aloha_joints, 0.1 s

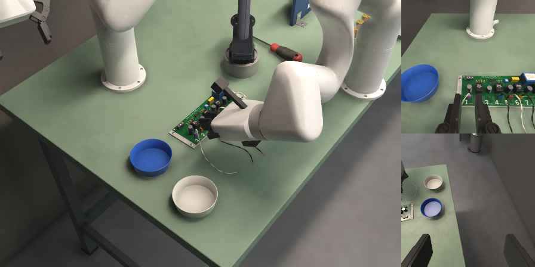R joints -60 -47 4 148 48 85 -107, 342 -432 328, 57 42 -71, 65 -76 7, 89. L joints 38 18 -3 130 72 64 -143, 312 -65 102, -49 -69 -53, -82 57 0, 18. Camera 1063 -24 897, -67 -6 -74, -7 100 -2
[0.667, 0.306, -0.052, 2.269, 1.262, 1.115, -2.500, 0.21, -1.046, -0.812, 0.075, 2.586, 0.839, 1.477, -1.870, 1.00]

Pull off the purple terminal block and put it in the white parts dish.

[0.697, 0.336, -0.017, 2.257, 1.306, 1.074, -2.508, 0.21, -1.046, -0.813, 0.075, 2.587, 0.839, 1.477, -1.870, 1.00]
